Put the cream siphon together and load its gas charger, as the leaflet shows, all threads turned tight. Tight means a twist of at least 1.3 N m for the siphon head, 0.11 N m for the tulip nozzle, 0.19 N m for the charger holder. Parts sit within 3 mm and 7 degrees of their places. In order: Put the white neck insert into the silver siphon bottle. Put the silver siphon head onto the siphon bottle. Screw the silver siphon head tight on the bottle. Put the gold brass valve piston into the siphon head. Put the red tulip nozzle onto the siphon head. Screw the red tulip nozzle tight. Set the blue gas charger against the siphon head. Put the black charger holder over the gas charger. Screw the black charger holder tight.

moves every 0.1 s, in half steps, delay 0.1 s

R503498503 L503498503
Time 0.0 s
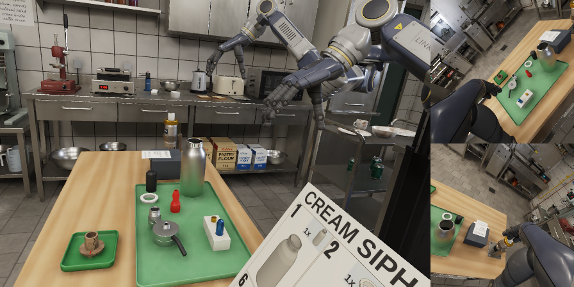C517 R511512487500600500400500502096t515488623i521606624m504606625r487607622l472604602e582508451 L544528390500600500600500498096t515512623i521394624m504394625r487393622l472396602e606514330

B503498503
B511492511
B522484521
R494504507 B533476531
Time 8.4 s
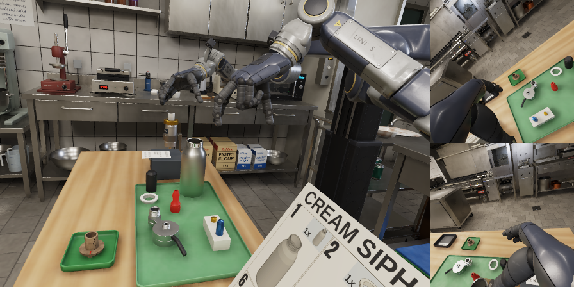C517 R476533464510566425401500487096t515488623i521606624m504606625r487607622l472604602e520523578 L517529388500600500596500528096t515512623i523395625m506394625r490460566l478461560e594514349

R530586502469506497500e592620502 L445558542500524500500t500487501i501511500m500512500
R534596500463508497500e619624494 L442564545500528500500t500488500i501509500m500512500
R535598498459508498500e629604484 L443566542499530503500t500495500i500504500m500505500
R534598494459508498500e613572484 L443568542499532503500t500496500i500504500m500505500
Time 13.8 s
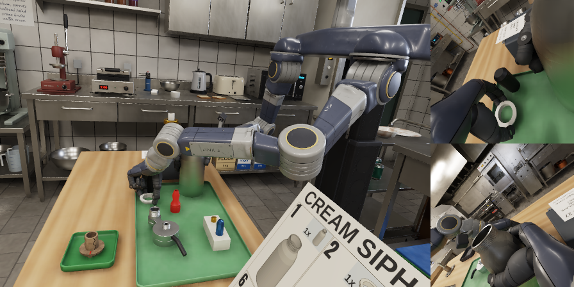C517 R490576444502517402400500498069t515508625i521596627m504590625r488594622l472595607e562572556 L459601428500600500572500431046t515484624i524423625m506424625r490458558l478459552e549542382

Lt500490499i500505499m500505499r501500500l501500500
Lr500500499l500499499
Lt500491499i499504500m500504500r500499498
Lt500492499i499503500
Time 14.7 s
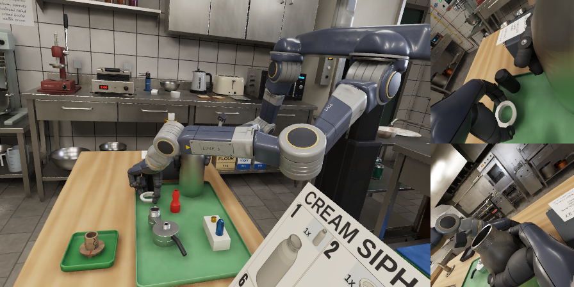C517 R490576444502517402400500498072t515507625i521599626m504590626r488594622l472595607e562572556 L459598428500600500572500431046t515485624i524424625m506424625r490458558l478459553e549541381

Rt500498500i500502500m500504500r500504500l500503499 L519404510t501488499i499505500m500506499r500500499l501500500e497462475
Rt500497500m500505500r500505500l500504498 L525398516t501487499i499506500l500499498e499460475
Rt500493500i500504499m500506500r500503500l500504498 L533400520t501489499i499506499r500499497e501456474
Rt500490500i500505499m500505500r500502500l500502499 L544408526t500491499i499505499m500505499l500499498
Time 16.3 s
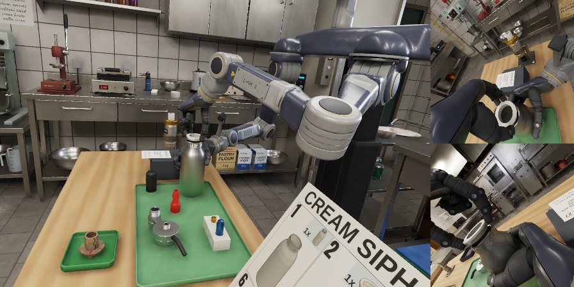C517 R490576444502517402400500498073t515507625i521600626m504590625r488593622l472595607e562573556 L489556446500600500572500431046t515484625i523423626m506424626r490458559l479459554e553524368

Ri500483502 Lt500497500i500501500m501502500r500501501l500501501
Rt502530496i500483502 Lt500494499i499503500m501503499
Lt500490499i499504500m500504499r499500500
Lr499499498l500499498
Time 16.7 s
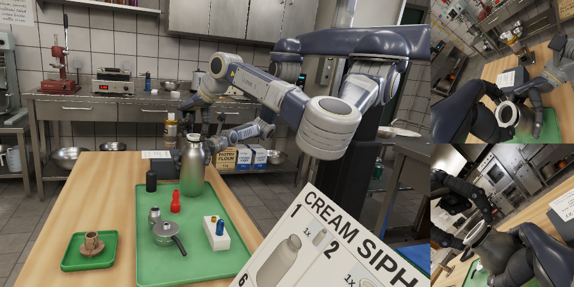C517 R490576443502517402400501498072t515506625i521599626m504588625r488591622l472593608e562573556 L489556446500600500572500431046t515485624i524423625m507424626r490459560l478460554e553524368

hold
Lt500492499r500499498
Lt500493499
Lt500494499i500503499
Lm500503499r500501501l501500501
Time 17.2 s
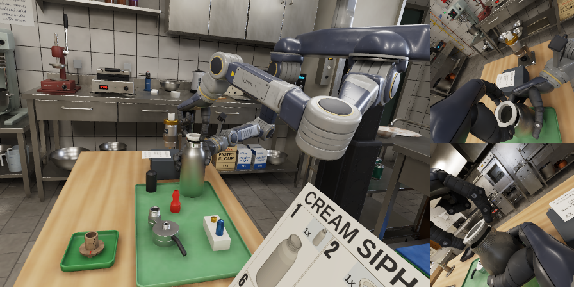C517 R490576443502517402400500498072t515506624i521599626m504587625r488591622l472593608e562573556 L489556446500600500572500431046t515484624i523423626m506424625r490457558l478459552e553524368

hold
L504504500t501491499m500504499
L506510500t501489499i499505500m500505499r500499499l500500499
L504512500t501488499m500506499r500499498
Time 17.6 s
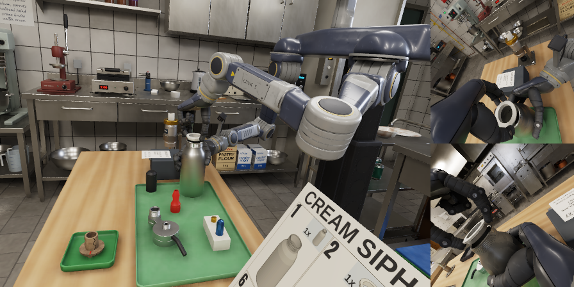C517 R490576443502517402400500498072t515506624i521599626m504587625r488591622l472593608e562573556 L489556446500600500572500431046t515484624i524423625m506424625r490458559l479459553e553524368

L502512499t500492499i500504500m500504499
L502508499t500498500i500501500m500501500r500501500
Lt500501500i500499500m500499500r500501501l500500501
Ri499485502m500497500 Lt500503500i500498500m500498500
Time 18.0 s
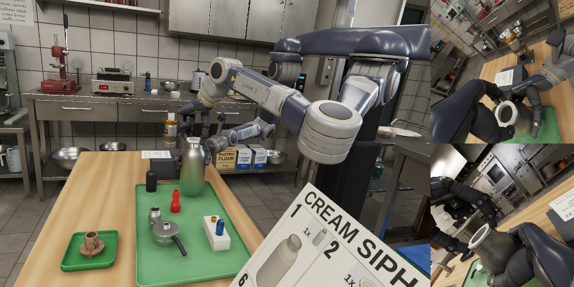C517 R490576443502517402400501498072t515506624i521599626m504587625r488591622l472593608e562573556 L489559446500600500572500431046t515484624i524423625m506423625r490458557l478459552e554526368

Lt500503500i500497500m500497500r500500501
Lt500504500i500496500m500496500
Li500496500m500496500r500501503l500500502
Lm500497500r500502503
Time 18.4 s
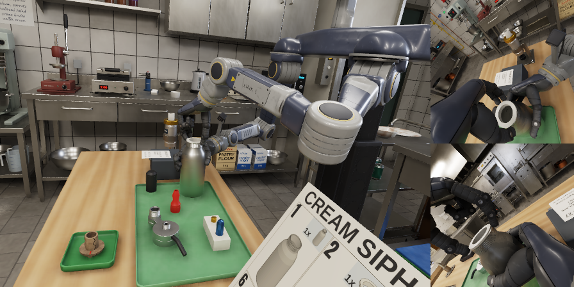C517 R490576443502517402400500498072t515506624i521599626m504588625r488591622l472593608e562573556 L490559446500600500572500431053t515488624i524420625m506420625r490458559l478459553e554526368

Lr500502503l501502503
Li500499500r500501503l501502503
Ll501501503
Lr500500502
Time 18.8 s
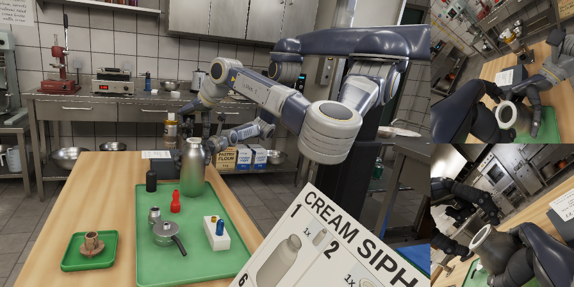C517 R490576443502517402400500498072t515506624i521599626m504588625r488591622l472593608e562573556 L490559446500600500572500431057t515489624i524417625m506417625r490461563l479461556e554526368

Ll500500502
Lr500499501
Lr500499501
Rt501523499i499489502 L503496501r500499501
Rt500508500i500496501m500499500 L502482499500498500500
Rt500499500i500501500m500501500r500501500l500501500 L501468491500492500500t500504500i500496500m500496500
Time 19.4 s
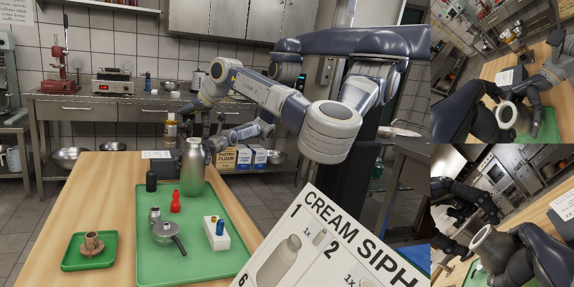C517 R490576443502517402400500498073t515505624i521599626m504588625r488591622l472593608e562573556 L490558446500600500572500431058t515489624i524417625m506417625r490460566l479461559e554526368

Rt500499500i500502500m500502500r500503500l500502499 L496478467500482500500t500509500i500491500m500491500e512482485
Rt500498500m500504500r500504500l500503499 L492500443500470500500
Rt500497500m500505500r500505500 L489520423500456500500m500495500
Rt500492500i500502500m500507500l499505498 L486534411500444500500
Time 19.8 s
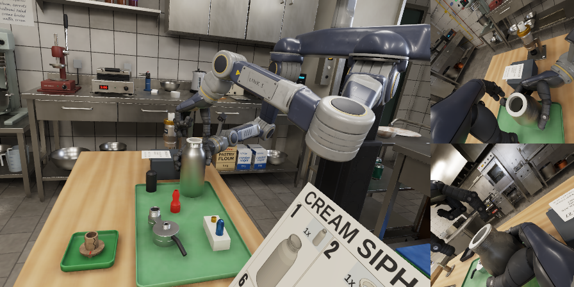C517 R490576443502517402400500498078t515503624i521600626m504591625r488595622l472594607e562573556 L488556437500600500583500445074t515497624i524408626m506409625r490460566l479461559e557523365

Rt500492500i500503499m500507500r500504500l500505498 L486542409500438500500
Rt500498500i500503499m500502500r500500499l500501499 L486546411498434501500e534520487
Ri500503499r500499500 L487548413498432501500e526520495
Rt500504500m500496500r500496500l500498501 L486550416498430501500e518526502
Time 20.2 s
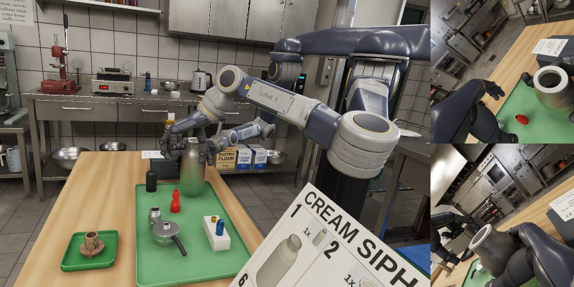C517 R490576443502517402400500498089t515496624i521602625m504597625r488598621l473596606e562573556 L485565417500600500599500490075t515498624i524408625m506408625r490460566l479461559e566528360

Rt500504501i500499501m500499500r500498500 L486552416498432501500e509528507
Rt500513501i500493502m500497500r500498500 L486554416498434501500e503526509
Rt500523501i500487503m500494500r500498500 L486556416500438500500
Rt501523499i500488502l500499500 L488554421500444500500
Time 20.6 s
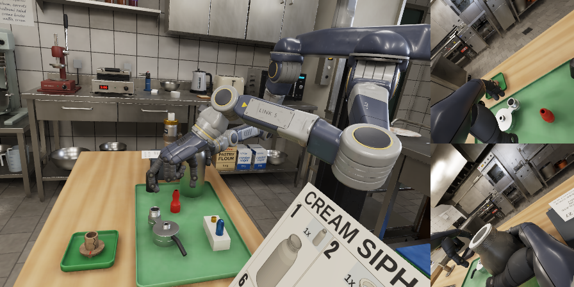C517 R490576443502517402400500498077t515504625i521599626m504594625r488595621l473595607e562572556 L481577398500600500592500540075t515498624i524408625m506408625r490460566l479461559e569534361

Rt501528498i500484503m500494500 L490548438498458501500
L493538458497472499500
Rt501528496i500481501m500492499r500496500l500497501 L496520478497484499500
Ri499478501m500493499
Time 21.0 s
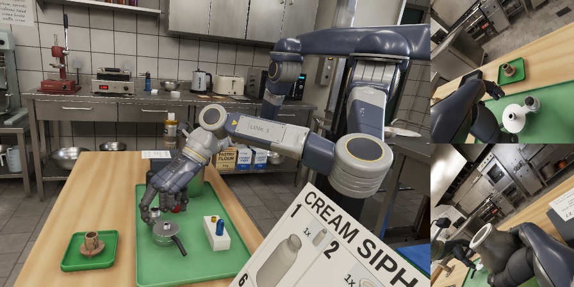C517 R490576443502517402400501498071t515508625i521599626m504589626r488593621l473594607e562572556 L479587386501600500577499564075t515498624i524408625m506408625r490460566l479461559e569540364

Ri499482500 L503498501
Ri500489500m500493499r500494500
hold
hold
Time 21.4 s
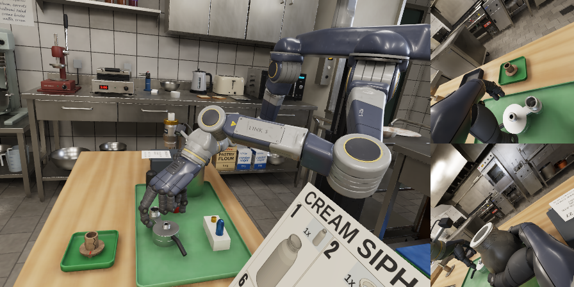C517 R490576443502517402400500498065t516510625i521591626m504589625r488592621l473593608e562573556 L479587385500600500576500565075t515498624i524408625m506408625r490460566l479461559e569540365

hold
hold
hold
L501498502
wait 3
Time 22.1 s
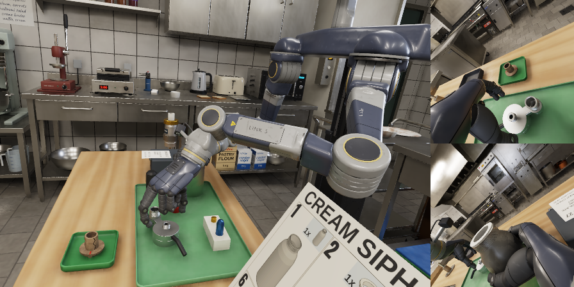C517 R490576443502517402400500498065t516510625i521591626m504589625r488592621l473593608e562572556 L479587385500600500576500565075t515498624i524408625m506408625r490460566l479461559e569540365

L503512501
L505526502e505508502
L505538502e506512504
L503542501e505516507
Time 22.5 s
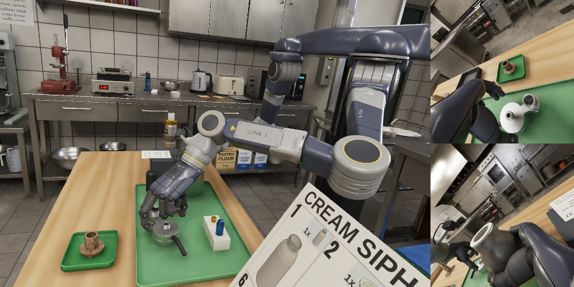C517 R490576443502517402400500498065t516510625i521591626m504589625r488592621l473593608e562572556 L479591385500600500576500565075t515498624i524408625m506408625r490460566l479461559e569541365

L501536502e505514507
L503524501
L503510501
Rt499527496i500491501 L503502501
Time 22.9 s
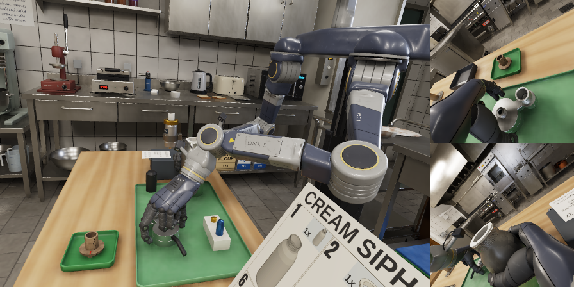C517 R490576443502517402400500498065t516510625i521591626m504589625r488592621l473593608e562572556 L479598385501600500576500565075t515498624i524408625m506408625r490460566l479461559e570544366

hold
Lt500495500i500504500m500505500
L501498502
Lt500495500i500505500m500505500
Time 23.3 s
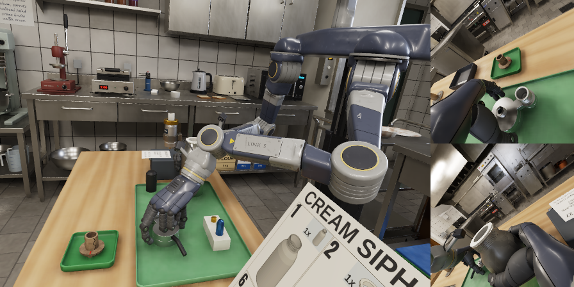C517 R490576443502517402400500498065t516510625i520591626m504589625r488592621l473593608e562572556 L480598385500600499576500565070t515496624i524410625m506410625r490460566l479461559e570544366

Lt500495500i500505500m500505500
Li500505500m500505500
Lt500496500i500505500m500505500
Lt500501500i500505500m500505500
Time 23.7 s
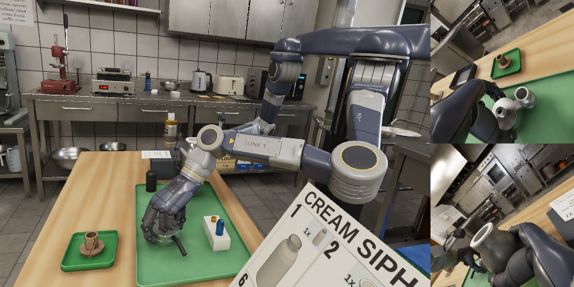C517 R490576443502517402400500498065t516510625i520591626m504589625r488592621l473593608e562572556 L479598386500600500576500565060t515491624i524416625m506417625r490460566l479461559e570544366

Li500505500m500505500
Lt500494500i500502500m500502500
Lt501480498i499506499m500506498r500500498l500500498
Lt502468495i499511499m500511497r500500497l501500497
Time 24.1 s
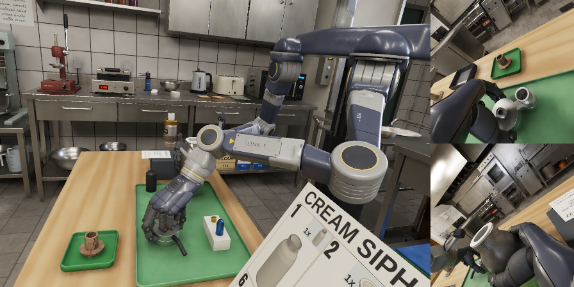C517 R490576443502517402400500498065t516510625i520591626m504589625r488592621l473593608e562572556 L479598385500600500576500565057t515491624i524420626m506420626r490460566l479461559e570544366

Lt502467493i499515498m500514496r500500497
Lt502467493i499518497m499517496r500500497l501499497
Li498518497r500500497
Lr500500497l500500498
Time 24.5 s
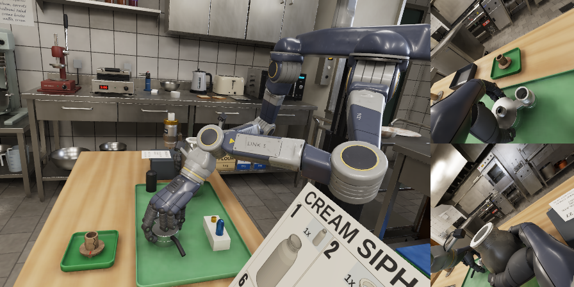C517 R490576443502517402400500498065t516510625i520591626m504589625r488592621l473593607e562572556 L479598385500600499576500565053t515488624i524419625m506420625r490460562l479460555e570544366

Lt503467493m500517496r500500497l500500498
hold
L501482504501506502500r500499498l500499498
L503454508501518502500
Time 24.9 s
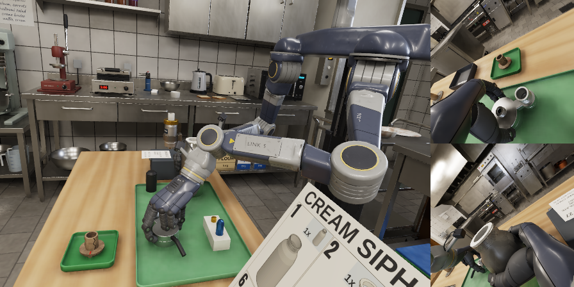C517 R490576443502517402400500498065t516510625i520591626m504589625r488592621l473593608e562572556 L479598386500600500576500564053t515488624i524420625m506420625r490460558l479460553e570544366

L505428519500536500500e509464473
L508412540500554500500r499499499l500499499e508452469
L511408560500568500500e508448469
L514412572500576500500e504450475
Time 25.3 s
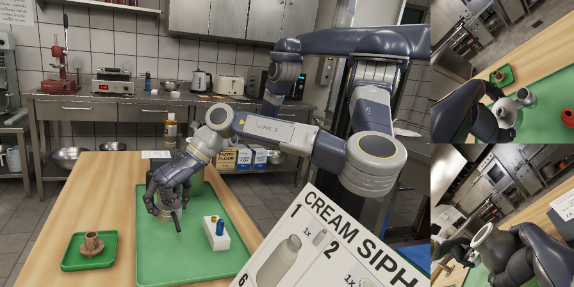C517 R490576443502518402400500498065t516510625i520591626m504589625r488592621l473593607e563573556 L480582392500600500593500537053t515488624i524420625m506420625r490459557l478459552e573537361

L514420578500582500500r500499499e498452482
L516426584500586500500e488456490
L516432590502586499500e476464498
L518436594502588499500e462470508
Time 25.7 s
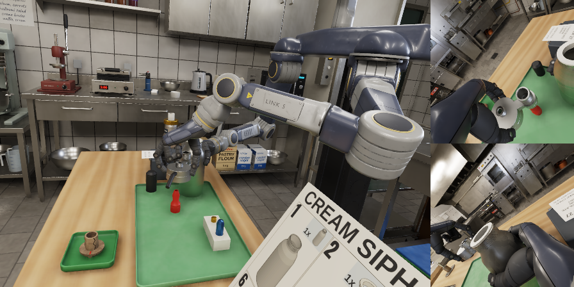C517 R490576443502517402400500498065t515510625i520591626m504589625r488592621l473593607e562572556 L483566409500600499597500476053t515488624i524420625m506420625r490458556l478458551e572527357

L516442596502586499500
L517446598502584499500
L516452601502578499500
L519462602500572500500e426484549
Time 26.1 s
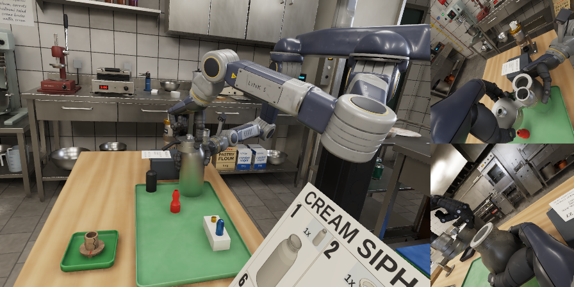C517 R490576443502518402400500498065t515510625i520591626m504589625r488592621l473593607e562573556 L487554429500600500563500422053t515488624i524420625m506420625r490458556l478458551e562521361

L517480587500558500500e441488543
L512502562502540499500
L506510534502522499500
Rt498526496i501491501l501499501 L505506513
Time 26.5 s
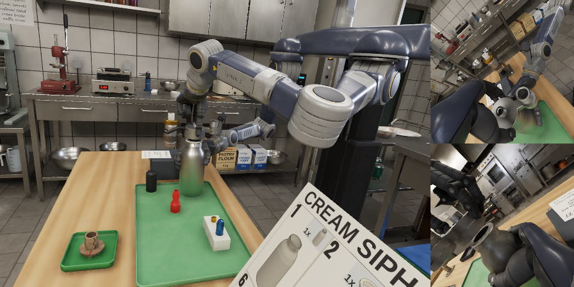C517 R490576443502517402400500498065t515510625i520591626m504589625r488592621l473593607e563573556 L489551446500600500529500404053t515488624i524420625m506420625r490458556l478458551e549520369

hold
L502498499500500500500
Rt499527497l500501500
L503498501
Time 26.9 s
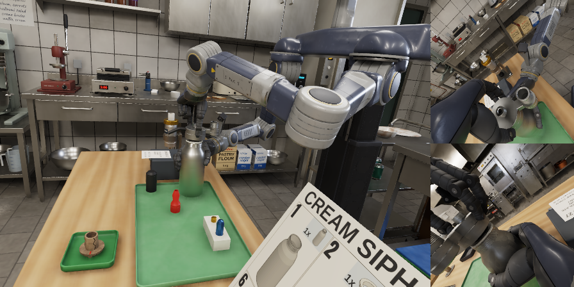C517 R490576443502517402400500498065t515510624i521591626m504589625r488592621l473594607e563573556 L489552446500600500527500404053t515488624i524420625m506420625r490458556l478458551e548520371

Rl500499501
hold
L498504501501500497500
Rl500497501 L496508501502500495500
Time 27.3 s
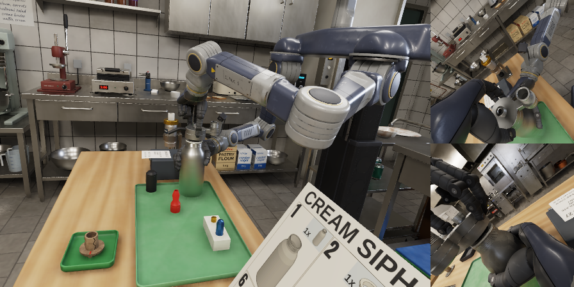C517 R490576443502517402400500498065t515510625i521591626m504589625r488592621l473594607e563573556 L489552446500600500527500404053t515488624i524420625m506420625r490458556l478458551e548520371

L499512503
L501514502
L503514501
L503512501500502500500
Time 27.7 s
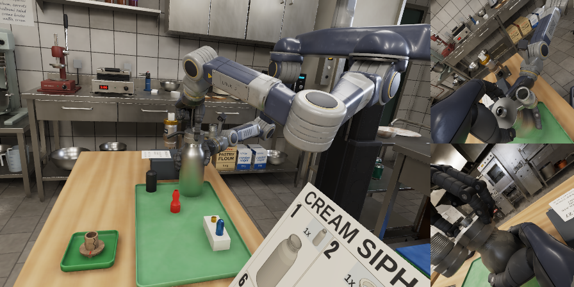C517 R490576443502517402400500498065t515510625i521591626m504589625r488592621l473593607e562573556 L489555447503600501527500404053t515488624i524420625m506420625r490458556l478458551e548522372

L503508501500516500500
L503502501499534503500
L503502501499554503500e472490528
L504502500499570503500
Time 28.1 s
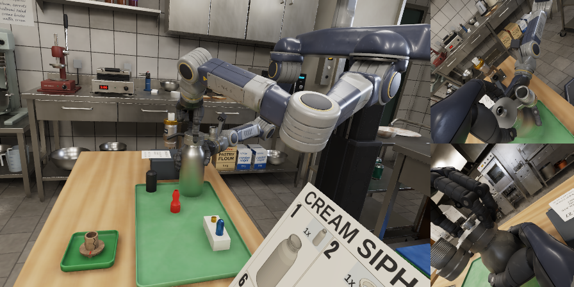C517 R490576443502517402400500498065t515510625i521591626m504589625r488592621l473593607e563573556 L489556447501600500510500401053t517488625i523420625m506421625r490458556l478458551e546523374

L504502500501576502500
L504502499500574500500
L504502499500562500500t499467492m501516496e464478547
L504502499500546500500t499475495i499513498m501512497
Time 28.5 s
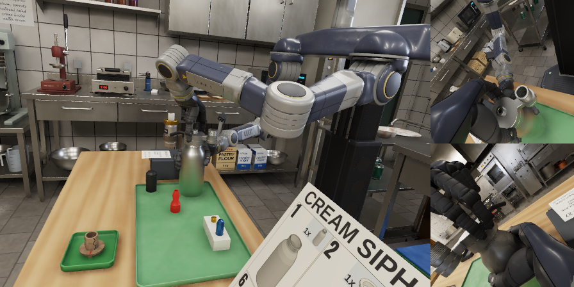C517 R490576443502517402400500498065t515510625i521591626m504589625r488592621l473593607e563573556 L489556447501600500458500409053t517488625i523420625m506421625r490458556l478458551e538520383

L504502499500526500500t500491500i500504500m500504500
L504502499500510500500t500501500i500499500m499500500
Lt500502500i500498500m500498500
Lt500503500i500497500m500497500
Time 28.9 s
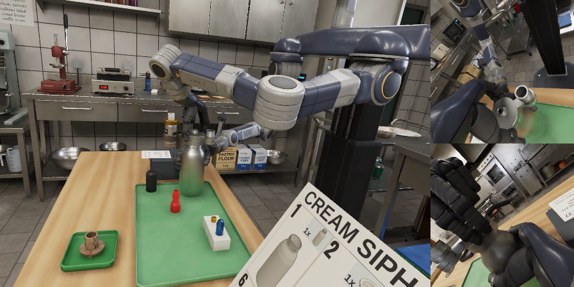C517 R490576443502517402400500498066t515510625i521591626m504589625r488592621l473593607e563573555 L489556447500600500445501417057t517490625i523418625m505419626r490458556l478458551e534518388

Lt500504500i500496500m500496500
Lt499508500i500490500m500490500r500500503l500501501
Lt499506500i500493500m501492500r500501504l501502505
Lt499503500r500500505l500501504
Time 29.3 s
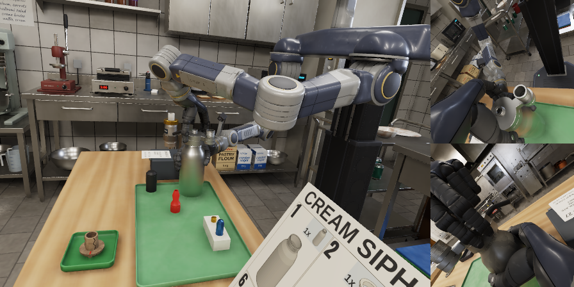C517 R490576443502517402400500498065t515510625i521591626m504589625r488592621l473593607e563573556 L489557447500600500444500417071t516497625i524410626m505411626r490458558l478459552e535518388

Lt499500500r500500504l500501502
L503494501r500500503l500500502
L503476501
L503458501r500500502
